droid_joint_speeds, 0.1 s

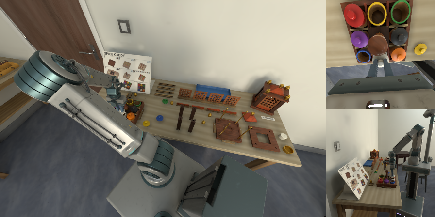R joints -17 40 -48 115 45 48 9, 482 -141 108, -2 7 -100, -93 -38 -1, 16. Torso joints 558. Base. Head -55 52. Camera -33 89 743, 36 -50 -79, -82 -58 0

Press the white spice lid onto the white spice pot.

[0.00, 0.00, 0.00, 0.00, 0.00, 0.00, 0.00, 1.00, 0.000, 0.000, 0.000, 0.00, 0.00, 0.00]
